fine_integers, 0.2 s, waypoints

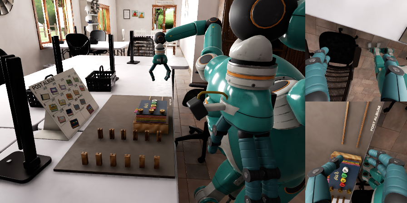R 254 -545 959, -2 -2 -100, -100 -6 2, 61, tips 0 -40 145, 12 38 146, -12 38 146. L 319 424 1053, 0 0 -100, 0 -100 0, 126, tips 0 75 145, 12 -74 147, -12 -74 147. Base. Camera 488 671 1275, -15 -92 -35, -99 15 1
25395,-54519,95856,22707,-21321,-78,6056,0,-3956,14509,1152,3814,14624,-1151,3806,14616,31938,42353,105307,-31414,13,-3,12610,0,7514,14544,1152,-7402,14656,-1151,-7403,14656,0,0,0

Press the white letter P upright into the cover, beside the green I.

done
